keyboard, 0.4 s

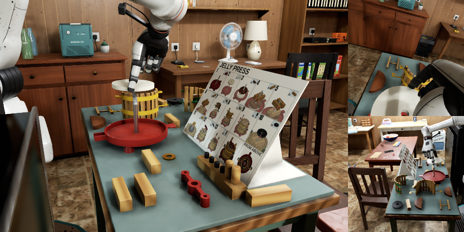R -138 189 948, -34 94 -4, -13 0 99, 93, tips 22 -12 176, 21 141 177, 9 64 89, -14 61 79, -31 60 72. Base. Camera 414, 0 31 95, 100 0 0

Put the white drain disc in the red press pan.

> d2 f8 l2 x15
